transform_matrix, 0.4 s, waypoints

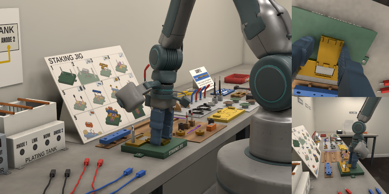R 440 71 30, 6 9 -99, -42 90 6, 50. Base. Camera -688 866 454, 81 -55 -21, -56 -83 -1
matrix: -0.904 -0.422 0.063 0.440 -0.416 0.905 0.090 0.071 -0.095 0.056 -0.994 0.030; gripper: 0.050
base: 0.000 0.000 0.000

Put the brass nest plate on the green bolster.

matrix: -0.904 -0.423 0.060 0.439 -0.417 0.904 0.089 0.073 -0.092 0.056 -0.994 0.030; gripper: 0.047
